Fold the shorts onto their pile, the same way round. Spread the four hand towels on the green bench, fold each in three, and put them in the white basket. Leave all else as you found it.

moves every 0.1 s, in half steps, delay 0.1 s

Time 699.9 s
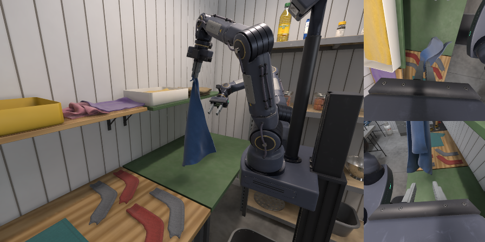C516 R547563505452557433419500558043e649505549 L514508462480597514579524444005e553481386

hold
hold
hold
hold
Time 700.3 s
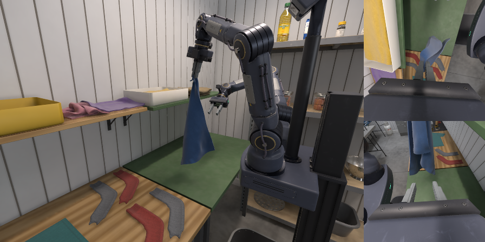C516 R547563505452557433419500558043e649505549 L514508462480597514579524444005e553481386

hold
hold
hold
hold
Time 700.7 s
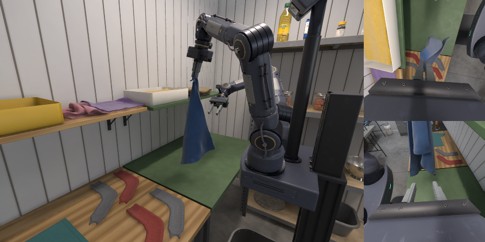C516 R547563505452557433419500558043e649505549 L514508462480597514579524444005e553481386

hold
hold
hold
hold
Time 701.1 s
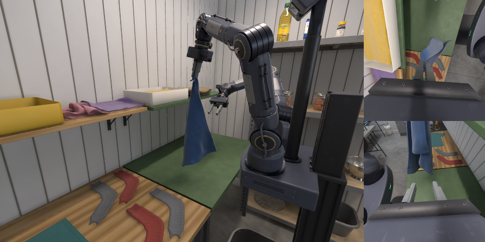C516 R547563505452557433419500558043e649505549 L514508462480597514579524444005e553481386

hold
hold
hold
hold
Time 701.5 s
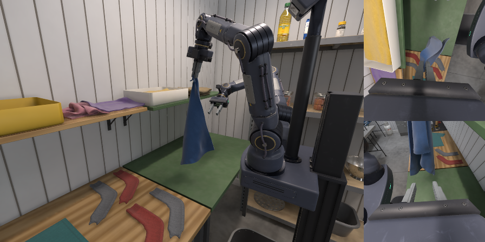C516 R547563505452557433419500558043e649505549 L514508462480597514579524444005e553481386

hold
hold
hold
hold
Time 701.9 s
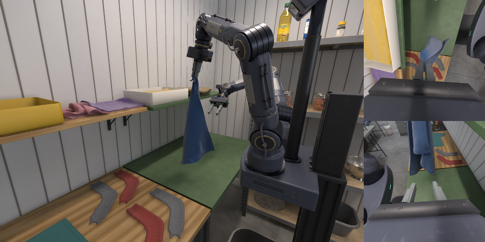C516 R547563505452557433419500558043e649505549 L514508462480597514579524444005e553481386

hold
hold
hold
hold
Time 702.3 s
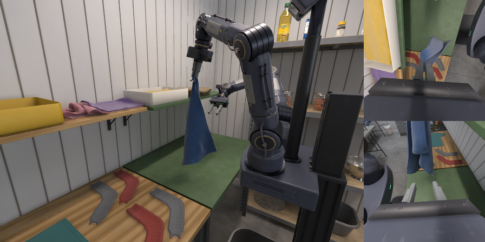C516 R547563505452557433419500558043e649505549 L514508462480597514579524444005e553481386

hold
hold
hold
hold
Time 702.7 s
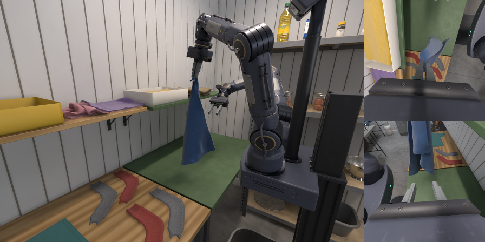C516 R547563505452557433419500558043e649505549 L514508462480597514579524444005e553481386

hold
hold
hold
hold
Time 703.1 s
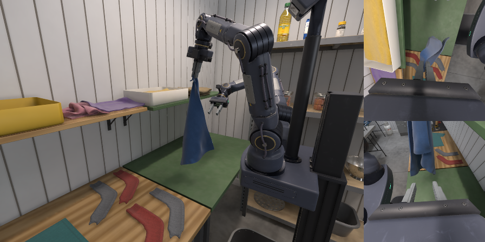C516 R547563505452557433419500558043e649505549 L514508462480597514579524444005e553481386

hold
hold
hold
hold
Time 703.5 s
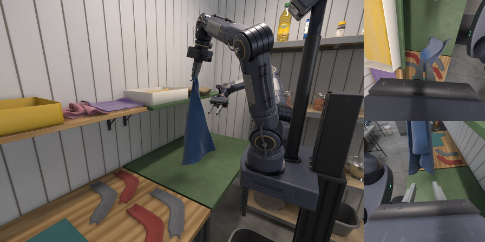C516 R547563505452557433419500558043e649505549 L514508462480597514579524444005e553481386

hold
hold
hold
hold
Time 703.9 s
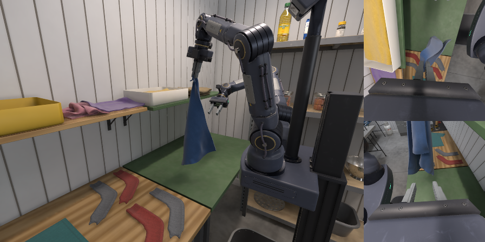C516 R547563505452557433419500558043e649505549 L514508462480597514579524444005e553481386

hold
hold
hold
hold
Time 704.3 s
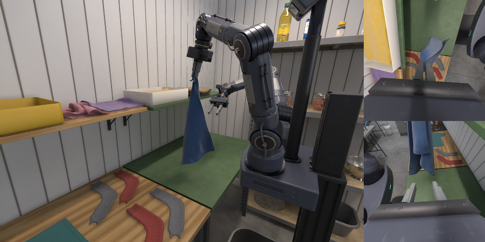C516 R547563505452557433419500558043e649505549 L514508462480597514579524444005e553481386

hold
hold
hold
hold
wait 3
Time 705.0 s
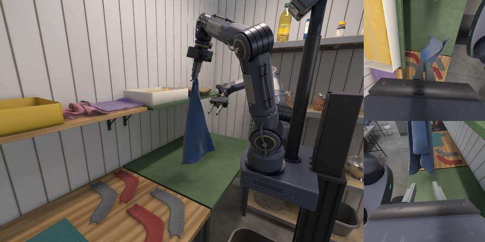C516 R547563505452557433419500558043e649505549 L514508462480597514579524444005e553481386

hold
hold
hold
hold
R500502494498500501500 L503500497500506500500
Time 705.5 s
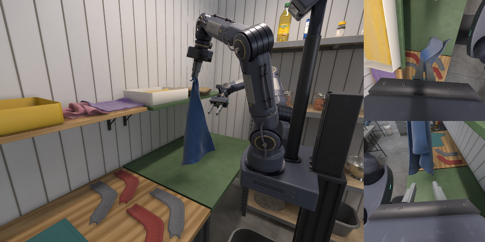C516 R547563505452557433419500558043e649505549 L514508462480597514579524444005e553481386

R500504487497498503500 L503502497499512498500
R497506480493496504500 L503502497497520499500
R496508476491496505500 L504504499497524499500
R495510474490496508500 L504506499497528499500
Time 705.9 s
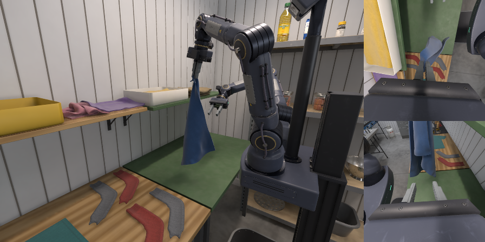C516 R546564502452554430418501557043e649507551 L515509462482597515573523436005e553482386

R495510474490496508497 L505506496497528499500
R495510474492496507500 L505504496499528498500
R495510474492496507500 L505504496499528498500
R496508476489498506500 L503506497497528499500
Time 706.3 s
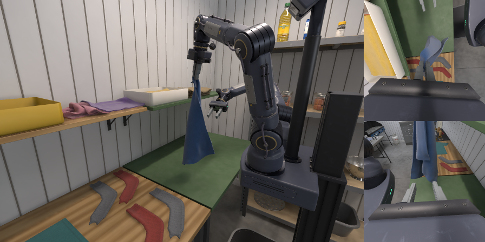C516 R545567497452547426416500554043e646514556 L515510461487598517559521422005e553482385

R496508476489496506500 L504506499497528499500
R494508477492496507500 L504506499497528499500
R496508476492496507500 L505506496497528499500
R495508474490496508500 L505506496497528499500
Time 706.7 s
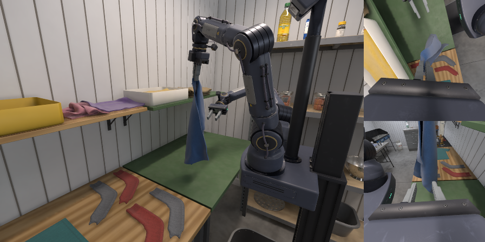C516 R544569492452539421415500552040e644521560 L516512461491598517542519411005e552482385

R495506474490496508497 L505506496497528499500
R496506476491496505500 L505506496497528499500
R497506478493496504500 L505508496497528499500
R496508476493496504500 L505508496496528499500
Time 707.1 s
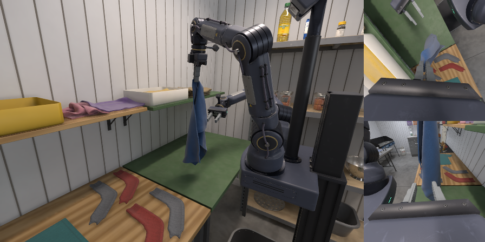C516 R543570488453531418413500550037e640529564 L516513461495599516524517404005e551482385

R495506479493498504500 L505508496496528499500
R495506479492498503500 L505506496496528499500
R496506476492496503500 L505508496496528501500
R496506476493496504500 L503508497498526501500
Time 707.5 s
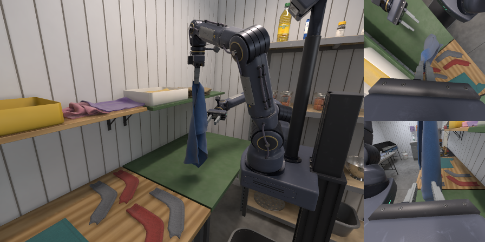C516 R541572483454525415412500548037e637536566 L517515461499599514504514401005e550483386

R497506478493496504497 L506508498497526499500
R497504480493496504497 L506508498496528499500
R495504479493496504500 L506508498496530501500
R495504479493498504500 L505508496496528501500
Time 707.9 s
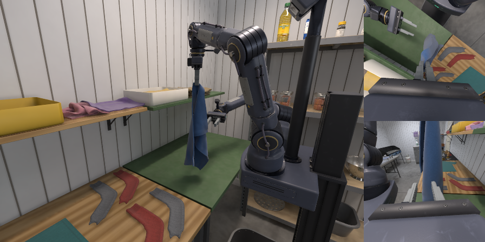C516 R540573478456519412410500545036e632545568 L518518461502599511482511402005e548483386

R497504480494498502500 L505508496496526501500
R499502484494496502500 L503506497498522501500
R498502488 L503504497498516501500
R499500492
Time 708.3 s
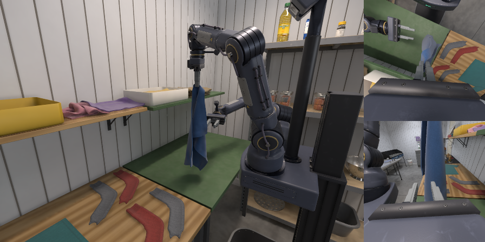C516 R539574475458514411410500543034e629549568 L518519460503600508467509406005e547484387

hold
L502498499500502500500
hold
hold
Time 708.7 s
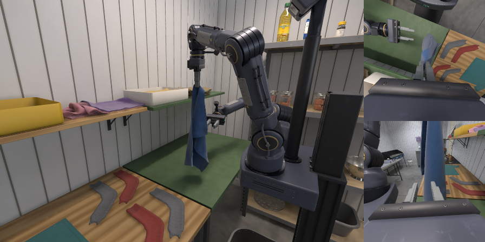C516 R539574474458515411410500543034e628549568 L518519460503600508465509407005e546484387

hold
hold
hold
hold
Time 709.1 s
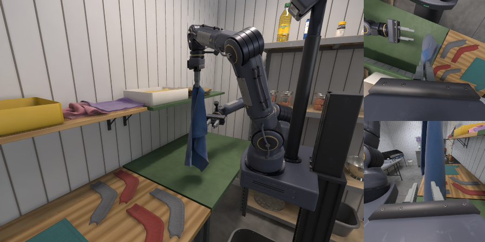C516 R539574474458515411410500543034e628549568 L518519460503600508465509407005e546484387

hold
hold
hold
hold
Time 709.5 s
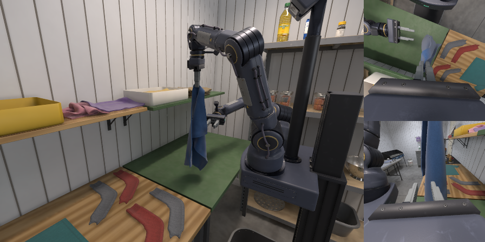C516 R539574475458515411410500543034e628549568 L518519460503600508465509407005e546484387

hold
hold
hold
hold
